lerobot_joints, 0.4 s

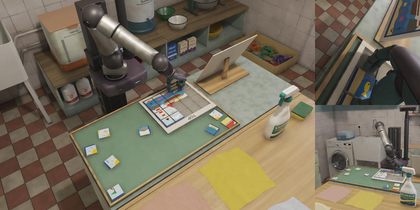R joints 40 24 65 115 14 43 -79, 385 187 40, 0 -7 -100, 0 100 -7, 58, tips 15 10 125, 24 83 126, 7 83 126, -10 41 62, -22 40 56. Torso joints 511. Base. Camera 1216 -446 950, -60 37 -70, 57 82 -5
{"j1.pos": 39.9, "j2.pos": 23.7, "j3.pos": 64.6, "j4.pos": 115.5, "j5.pos": 14.2, "j6.pos": 42.5, "j7.pos": -79.4, "grip.pos": 61, "thumb_x.pos": 14.8, "thumb_y.pos": 10.0, "thumb_z.pos": 124.6, "index_x.pos": 23.6, "index_y.pos": 83.2, "index_z.pos": 125.8, "middle_x.pos": 6.5, "middle_y.pos": 83.2, "middle_z.pos": 125.8, "ring_x.pos": -10.0, "ring_y.pos": 40.9, "ring_z.pos": 62.2, "little_x.pos": -21.5, "little_y.pos": 39.5, "little_z.pos": 55.9, "t1.pos": 511.3, "forward.pos": 0.0, "left.pos": 0.0, "turn_left.pos": 0.0}

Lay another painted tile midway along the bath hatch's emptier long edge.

{"j1.pos": 43.7, "j2.pos": 20.7, "j3.pos": 66.6, "j4.pos": 113.7, "j5.pos": 16.3, "j6.pos": 46.6, "j7.pos": -79.3, "grip.pos": 60, "thumb_x.pos": 14.8, "thumb_y.pos": 10.9, "thumb_z.pos": 124.6, "index_x.pos": 23.7, "index_y.pos": 83.0, "index_z.pos": 125.8, "middle_x.pos": 6.5, "middle_y.pos": 83.8, "middle_z.pos": 125.8, "ring_x.pos": -10.0, "ring_y.pos": 40.9, "ring_z.pos": 65.2, "little_x.pos": -21.5, "little_y.pos": 39.5, "little_z.pos": 57.9, "t1.pos": 511.3, "forward.pos": -0.1, "left.pos": -0.1, "turn_left.pos": 0.0}
